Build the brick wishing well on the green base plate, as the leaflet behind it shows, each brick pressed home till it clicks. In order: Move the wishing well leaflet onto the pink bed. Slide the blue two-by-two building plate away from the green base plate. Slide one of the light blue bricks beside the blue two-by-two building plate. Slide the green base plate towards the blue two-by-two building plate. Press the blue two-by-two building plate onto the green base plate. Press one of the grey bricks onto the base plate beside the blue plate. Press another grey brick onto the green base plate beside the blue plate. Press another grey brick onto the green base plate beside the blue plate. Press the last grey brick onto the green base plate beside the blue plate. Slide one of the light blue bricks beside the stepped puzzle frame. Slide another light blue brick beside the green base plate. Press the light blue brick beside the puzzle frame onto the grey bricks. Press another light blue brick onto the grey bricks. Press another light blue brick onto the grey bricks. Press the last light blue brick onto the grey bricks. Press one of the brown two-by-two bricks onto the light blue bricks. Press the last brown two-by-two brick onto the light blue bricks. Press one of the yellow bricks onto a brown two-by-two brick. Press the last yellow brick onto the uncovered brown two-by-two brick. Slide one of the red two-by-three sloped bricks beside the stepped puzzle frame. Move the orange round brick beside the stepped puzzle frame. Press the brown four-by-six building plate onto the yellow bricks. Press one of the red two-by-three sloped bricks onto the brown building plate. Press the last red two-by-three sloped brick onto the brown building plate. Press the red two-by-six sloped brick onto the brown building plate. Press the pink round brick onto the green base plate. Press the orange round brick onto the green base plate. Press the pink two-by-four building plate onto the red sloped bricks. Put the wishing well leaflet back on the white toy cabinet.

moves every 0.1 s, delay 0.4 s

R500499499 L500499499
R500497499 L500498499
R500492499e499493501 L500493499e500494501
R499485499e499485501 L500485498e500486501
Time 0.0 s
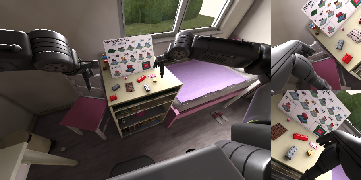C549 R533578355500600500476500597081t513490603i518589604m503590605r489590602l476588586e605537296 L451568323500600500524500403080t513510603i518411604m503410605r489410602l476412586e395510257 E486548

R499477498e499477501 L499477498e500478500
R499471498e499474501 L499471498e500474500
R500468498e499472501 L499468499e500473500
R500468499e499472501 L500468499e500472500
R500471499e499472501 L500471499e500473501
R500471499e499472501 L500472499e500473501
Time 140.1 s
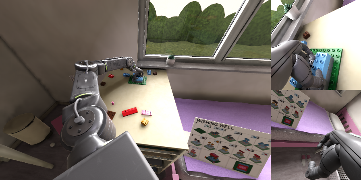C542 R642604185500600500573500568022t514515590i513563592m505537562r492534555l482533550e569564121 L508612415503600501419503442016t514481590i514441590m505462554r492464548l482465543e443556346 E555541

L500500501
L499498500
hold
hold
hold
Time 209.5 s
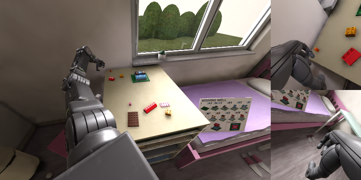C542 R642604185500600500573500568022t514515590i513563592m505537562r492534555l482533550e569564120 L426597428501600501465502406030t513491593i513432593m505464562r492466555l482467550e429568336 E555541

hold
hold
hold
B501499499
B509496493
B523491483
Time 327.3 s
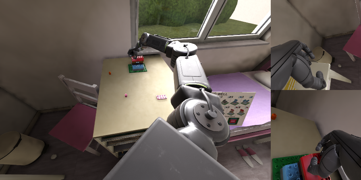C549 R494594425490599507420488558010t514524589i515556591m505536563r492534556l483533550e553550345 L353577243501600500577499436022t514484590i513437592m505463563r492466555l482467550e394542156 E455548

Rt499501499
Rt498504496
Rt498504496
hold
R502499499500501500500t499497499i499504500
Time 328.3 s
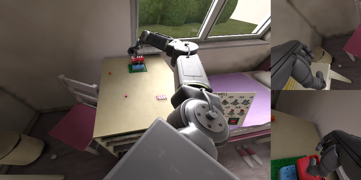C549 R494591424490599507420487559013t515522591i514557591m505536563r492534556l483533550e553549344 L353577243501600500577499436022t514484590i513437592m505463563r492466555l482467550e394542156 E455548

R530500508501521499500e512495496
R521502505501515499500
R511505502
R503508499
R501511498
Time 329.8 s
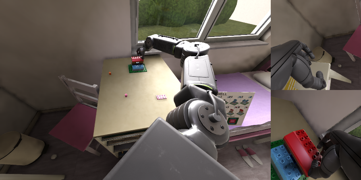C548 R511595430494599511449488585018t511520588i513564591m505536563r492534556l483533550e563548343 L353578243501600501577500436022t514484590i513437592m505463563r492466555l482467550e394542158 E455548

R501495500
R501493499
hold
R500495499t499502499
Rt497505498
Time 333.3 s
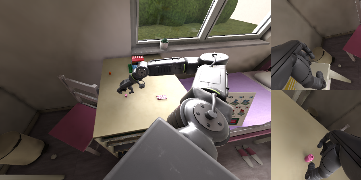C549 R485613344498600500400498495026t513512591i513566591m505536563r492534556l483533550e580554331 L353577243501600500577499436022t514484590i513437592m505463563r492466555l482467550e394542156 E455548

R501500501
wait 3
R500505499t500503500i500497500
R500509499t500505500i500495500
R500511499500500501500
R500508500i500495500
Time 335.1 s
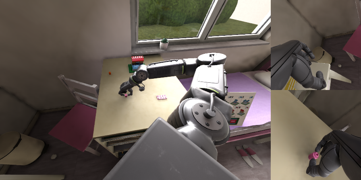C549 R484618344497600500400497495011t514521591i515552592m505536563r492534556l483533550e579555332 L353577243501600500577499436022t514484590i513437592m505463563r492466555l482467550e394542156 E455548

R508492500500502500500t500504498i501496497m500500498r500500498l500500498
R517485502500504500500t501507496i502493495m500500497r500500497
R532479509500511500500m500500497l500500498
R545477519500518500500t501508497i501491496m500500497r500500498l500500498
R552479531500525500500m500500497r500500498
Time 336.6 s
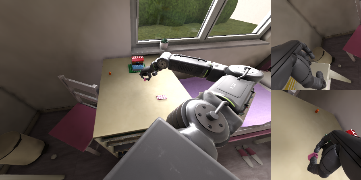C549 R518606374497600501425497566005t515525591i516549592m505537554r492533549l483533544e597558313 L353578243501600500577500436022t514484590i513437592m505463563r492466555l482467550e394542156 E455548

R503513564501529500500
R495514554501522499500
R490513540502516499500r500501499l500501500
R491509523
hold
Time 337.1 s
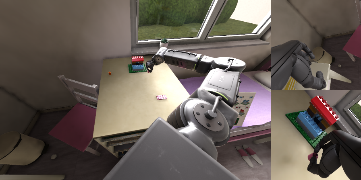C549 R527609402498600501469498595005t515525591i516549592m505537553r491534548l482534543e589555323 L353577243501600500577500436022t514484590i513437592m505463563r492466555l482467550e394542156 E455548

hold
hold
hold
R500501501500500499500
R500503501500500498500
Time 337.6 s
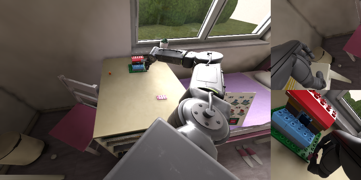C549 R525613415500600503486497599005t515525591i516549592m505537553r492535547l482535543e576554334 L353578243501600500577499436022t514484590i513437592m505463563r492466555l482467550e394542156 E455548

R500505501
R500506500
R501505500501500499500
hold
R501501500
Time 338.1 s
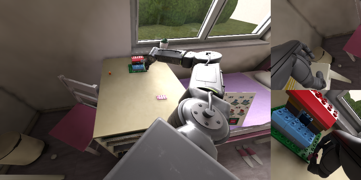C549 R525614416501600503486497599005t515525591i516549592m505537553r492535547l482535543e575554334 L353577243501600500577499436022t514484590i513437592m505463563r492466555l482467550e394542156 E455548

R499501500
R499502499
R500502497
R501503497
R501505499
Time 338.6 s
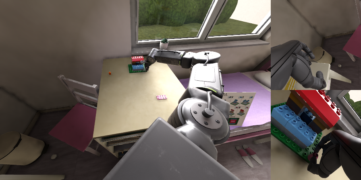C549 R525615416502600504486497599005t515525591i516549592m505537553r492535547l482535543e575555335 L353578243501600500577500436022t514484590i513437592m505463563r492466555l482467550e394542156 E455548

R501506500
R501507500
hold
hold
R500503500
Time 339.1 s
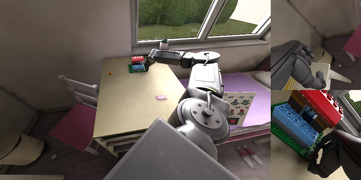C549 R525617416502600504486497599005t515525591i516549592m505537553r492535547l482535543e574555335 L353578243501600500577499436022t514484590i513437592m505463563r492466555l482467550e394542156 E455548

R500501500
R500500500
hold
hold
hold
R501499500t501504499i501495498
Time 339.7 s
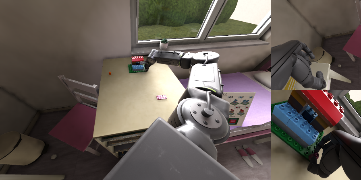C549 R525617416502600504486497599005t515525590i516549592m505537553r492535547l482535543e574555336 L353578243501600500577499436022t514484590i513437592m505463563r492466555l482467550e394542156 E455548

R501496500t500500499i500499500
R501487500t500499500i500501500
R500475499t500498500i500502500
R500458499t500497500i500503499
R500445498t499493501i499509500m500499504r500500501l500499503
R498437499t498489501i497514500m500500505r500499505
R493437498t498490500i498513500m500500505r500500504
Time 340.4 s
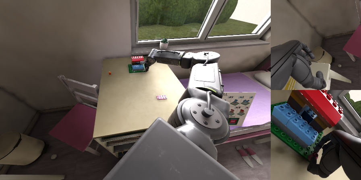C549 R525616416502600504486497599006t515525590i516549592m505537553r492535547l482535543e574555335 L353578243501600500577499436022t514484590i513437592m505463563r492466555l482467550e394542156 E455548

R475451496500498498500t499495499m500500505r500499503l501498503e485486509 Le500500501
R455467493500495496500m500500504r500500502l501499503
R439482490501492494500i499501500m500500503l501499502
R433492489501490493500m500500502r500500502l500500502
R432499488502489492500
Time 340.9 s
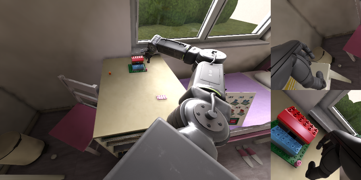C549 R524596416502600504486496599021t514515591i514561592m505537557r492534550l482534546e576552334 L353577243501600500577500436022t514484590i513437592m505463563r492466555l482467550e394542156 E455548

R432503489502488492500r500500502
R432508489503487492500
R433512489504487491500r500500501e448495511
R435517488504487491500e445497509
R436521488505487492500e445500506
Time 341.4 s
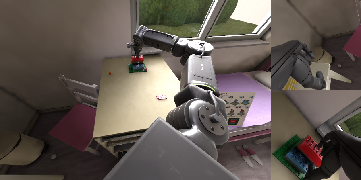C549 R503585413509599505477497597027t513512590i513566592m505537562r492534554l482532549e562546341 L353577243501600500577499436022t514484590i513437592m505463563r492466555l482467550e394542156 E455548

R439528489504487492500
R443534490504487493500
R449541491504489494500
R456544492504490495500
R467542494504493496500
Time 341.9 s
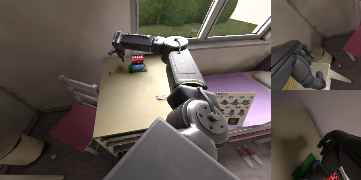C549 R472591409522597513457497590027t513512590i513566592m505537562r492534555l482532550e540544346 L353577243501600500577499436022t514484590i513437592m505463563r492466555l482467550e394542156 E455548

R479535495503495497500
R490522497
hold
hold
hold
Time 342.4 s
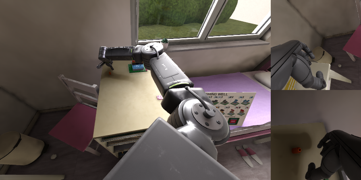C549 R450607406528593522443498582027t513512590i513566592m505537562r492534555l482532550e519551345 L354577243501600500577499436022t514484590i513437592m505463563r492466555l482467550e395542156 E455548

hold
R501505500500500501500t501504500i501495500
R501510500
R502511500i501495500
R501509500t500502500i500495500
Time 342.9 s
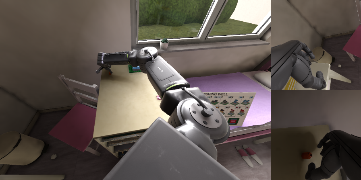C549 R447613405529592524441497581027t513512590i513566592m505537562r492534555l482532550e515554344 L354577243501600500577500436022t514484590i513437592m505463563r492466555l482467550e394542156 E455548

R501505500t500502500i500495500e495501499
R501503500t500502500i501495500
Rt500504500i500495500
Rt500504500i500495500
Rt500504500i500495500
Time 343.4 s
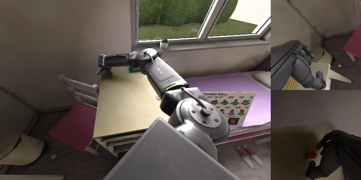C549 R447617405529593524441497581019t514517590i514559592m505537562r492534555l482532550e515556344 L353577243501600500577499436022t514484590i513437592m505463563r492466555l482467550e394542156 E455548

Rt501504500i501495500
Rt501504500i501495500
Rt501504500i501495500
Rt500499500i500499499
Rt500502498i500496497m500500499r500500499
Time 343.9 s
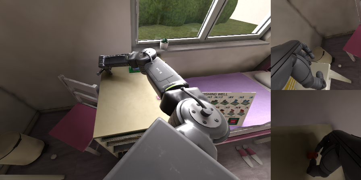C549 R447618406529593524441497581010t514522590i515552592m505537562r492534555l482532550e515556344 L354577243501600500577499436022t514484590i513437592m505463563r492466555l482467550e394542156 E455548

Rt500506497i501494496m500500497r500500497l501500498
R502499499500499500500t500509497i501493496
R507492500500498500500t500507497m500500497
R516484501500496500500t501508497i502491496m500500497r500500498l501500498
R533480504500490500500r500500498
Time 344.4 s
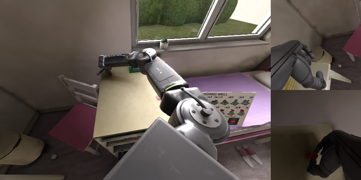C549 R447617406529593524441497581007t515523591i515549591m505537562r492534555l482532550e515556344 L353577243501600500577499436022t514484590i513437592m505463563r492466555l482467550e394542156 E455548

R549481507499483500500m500500497r500500498l500500498
R562486509499476500500
R567491509499472501500m500500498r500500498l500500498e575495497
R568497509500471501500m500500498r500500498e571498492
R566502509500473501500
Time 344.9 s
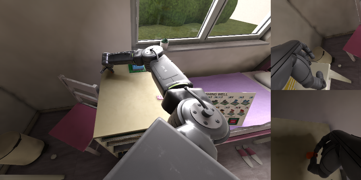C549 R454613406527593527435497576005t515525590i516548592m505537557r492534551l483533546e522554346 L354578243501600500577499436022t514484590i513437592m505463563r492466555l482467550e395542156 E455548

R555506508500480500500
R542508506500486500500m500501499r500501499l500501499
R525506504
hold
hold
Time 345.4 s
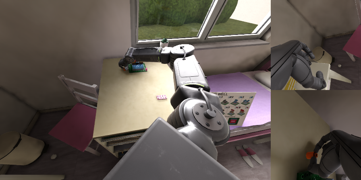C549 R478610410515593534412497548005t515525590i517548592m506537554r492534549l482533544e552552344 L353577243501600500577499436022t514484590i513437592m505463563r492466555l482467550e394542156 E455548

Rm500500499r499501499l500501499
hold
hold
hold
R500502498503500499500
R499504498505500498500
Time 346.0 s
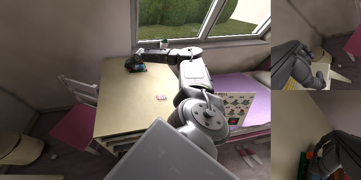C549 R489613412511593535407497537005t515525590i517548592m505538553r492535548l482534543e560553342 L353577243501600500577499436022t514484590i513437592m505463563r492466555l482467550e394542156 E455548

R500505498505500498500
R500504498
R501503499
R501503499
hold
R502501499
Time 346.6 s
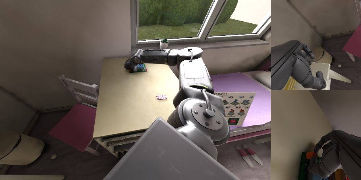C549 R489614412513591539407497537005t515525590i517548592m506538552r491535547l482534543e561553342 L353577243501600500577499436022t514484590i513437592m505463563r492466555l482467550e394542156 E455548

R500501500
R499501501
R499501499
R500502498
R501503498
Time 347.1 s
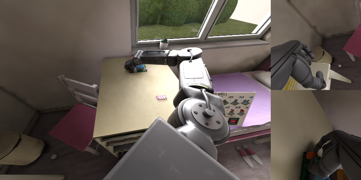C549 R489615412513591540407497537005t515525590i517548592m506538552r491535547l482534543e561554342 L353577243501600500577500436022t514484590i513437592m505463563r492466555l482467550e394542156 E455548

R501505500
R501506500
R501507500
Rt503507497r500501500l500501500
hold
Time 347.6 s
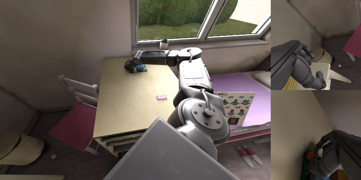C549 R489615412513591540407497537005t514525590i517549592m506538552r491535547l482534543e560554342 L353577243501600500577499436022t514484590i513437592m505463563r492466555l482467550e394542156 E455548

R501503499
R501501499
R501500499
hold
hold
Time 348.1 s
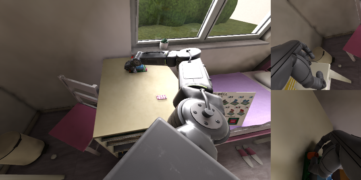C549 R489616412513591540407497537005t514526590i517549592m506538552r491536547l482535543e560554343 L353577243501600500577500436022t514484590i513437592m505463563r492466555l482467550e394542156 E455548

R501499499t502506498i500493496
R500498499t501502499i500497499
R500495500t499499500i500501500
R500492500
Rt499498500i500502500
R501495499t500497500i500502500
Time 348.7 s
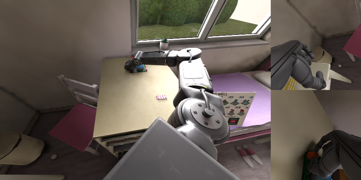C549 R489616412513591540407497537005t515525590i516549592m506538552r491536547l481535543e560554342 L353577243501600500577499436022t514484590i513437592m505463563r492466555l482467550e394542156 E455548

Rt500496500i499507500m500499504r500498502l501498502
Rt501499500m500498506r500498503l500499502
Rt500501500m500499507r500499505l500498505
R500498499500499501500i499500499m500500505r500499504l500500503
R498495500502497505500m500501504r500500502l500500502
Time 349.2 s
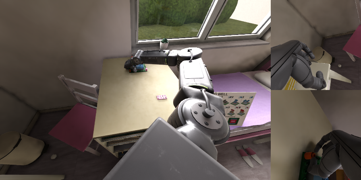C549 R489614412513591540407497537009t514523590i516551592m506538552r491536547l481535543e561554342 L353577243501600500577499436022t514484590i513437592m505463563r492466555l482467550e394542156 E455548

R496492501504496509500r500500502l501500501
R493493502504496509500l500500501
R492497502m500500501r500500502l500500501
R493503502r500500502l500500501
R496507500
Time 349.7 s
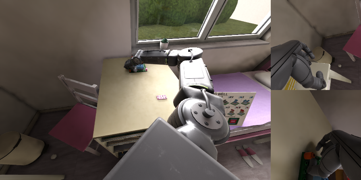C549 R489614412511591540407496536011t514522590i515556592m506537561r492534552l481534547e561554342 L353577243501600500577499436022t514484590i513437592m505463563r492466555l482467550e394542156 E455548

R500509499l501500501
R502511499
R502511500t503499501
Rl500499501
R501505501t505498503
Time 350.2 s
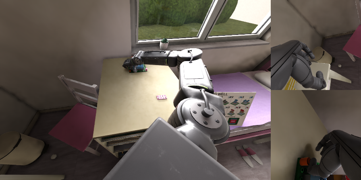C549 R485613413503590544406487532011t513523590i515556591m505537562r492534555l482533549e561555342 L353577243501600500577499436022t514484590i513437592m505463563r492466555l482467550e394542156 E455548

R500501501t506497504e499497501
R500497501
R500495501t507496505
R500493500
R501492499t505497503
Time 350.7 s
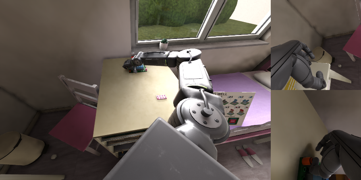C548 R485614414503590544406487532009t511525587i515556591m505537562r492534555l482533550e560555343 L353577243501600500577500436022t514484590i513437592m505463563r492466555l482467550e394542157 E455548

hold
R501496499t498501499
Rt496502498
Rt496502498
hold
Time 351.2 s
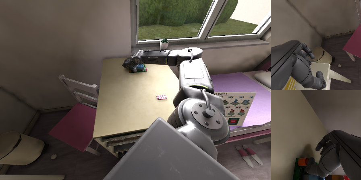C549 R485612413503590544406487532013t518521593i515556591m505537562r492534555l482532550e561554342 L353577243501600500577499436022t514484590i513437592m505463563r492466555l482467550e394542156 E455548

L501499499
R501495499e498495501 L501495499e499495501
R501487499e498487501 L501488499e499488501
R501478499e498478501 L501479499e500478501
R500470499e499475500 L501471499e500474502
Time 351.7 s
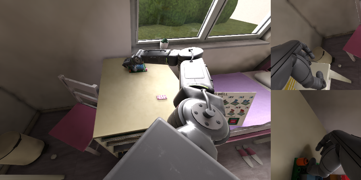C549 R485611413503590544406487532011t515523591i515556591m505537562r492534555l482532550e561553342 L353577243501600500577499436022t514484590i513437592m505463563r492466555l482467550e394542156 E455548

R500471499e499477500 L500470499e500474501
R500471499e499476500 L500471499e499475502
R501475499e498476501 L500475499e499475501
R501473499e498474501 L501474499e499473501
R501473499e498473501 L501473499e500472501
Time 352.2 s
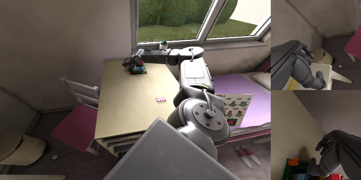C549 R485609413503590544406487532011t515523591i515556591m505537562r492534555l482532550e561554341 L353576243501600500577500436022t514484590i513437592m505463563r492466555l482467550e394542156 E455548

R501475499e498475501 L501476499e500475501
R501482499e497480501 L501482499e499479501
Re497486501 Le499485501
L500496499
R500499499
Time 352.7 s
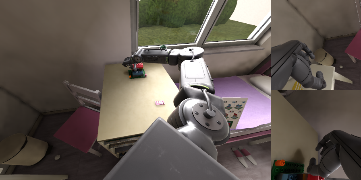C549 R485609413503590544406487532011t515523591i515556591m505537562r492534555l482532550e562554341 L353575243501600500577499436022t514484590i513437592m505463563r492466555l482467550e394542156 E455548

hold
hold
R507494491499498500500t499496499i499504500
R515491482498496500500t499490501i499510500
R526488469497491500500t498488501i498514501
R535489459495487500500t499489501
